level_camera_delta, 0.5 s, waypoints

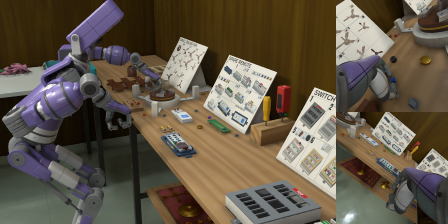R -195 568 1404, -1 100 0, 91 0 41, 7, tips 18 31 106, 18 63 108, 6 43 74, -10 40 66. L -106 693 2342, 0 100 0, -100 0 5, 11, tips 17 -29 107, 18 -65 108, 6 -44 74, -10 -40 66. Base. Camera 696, -1 34 94, 100 3 0

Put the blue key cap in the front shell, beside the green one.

R500500500500500500501t500500500i500500500m500500500r500500500 L500501500500500500493t500495500i500506500m500500500r500499499 B500500500
